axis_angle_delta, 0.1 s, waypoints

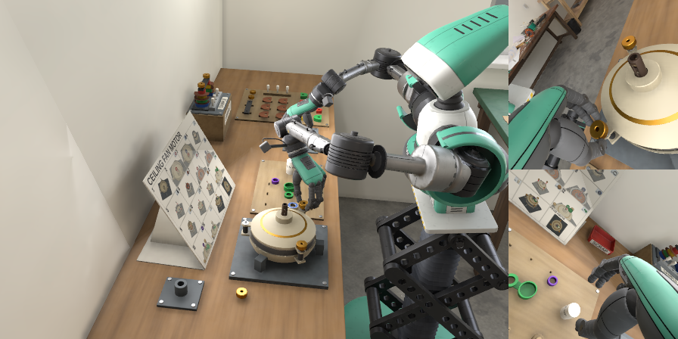R 448 -215 151, 0 1 -100, 100 1 0, 56, tips 15 11 124, 24 82 125, 7 82 126, -10 40 66, -21 39 60. L 409 93 103, 0 1 -100, 71 -70 -1, 27, tips 15 -26 124, 24 -68 126, 6 -67 125, -10 -40 66, -21 -39 60. Base. Camera 455 1283 926, 7 -85 -52, -99 -10 3

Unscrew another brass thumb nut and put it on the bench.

right position: 0.0 0.0 0.0; rotation: -0.03 0.10 -0.99 0.5; gripper: 5.6; thumb: 0.0 0.0 0.0; index: 0.0 0.0 0.0; ring: 0.0 0.0 -0.1; little: 0.0 0.0 0.0
left position: 0.0 0.1 -0.1; rotation: -0.83 -0.28 0.49 0.4; gripper: 2.3; thumb: 0.0 -0.2 0.0; index: 0.0 0.2 0.0; middle: 0.0 0.2 0.0; ring: 0.0 0.0 -0.1; little: 0.0 0.0 0.0
base: 0.0 0.0 0.0
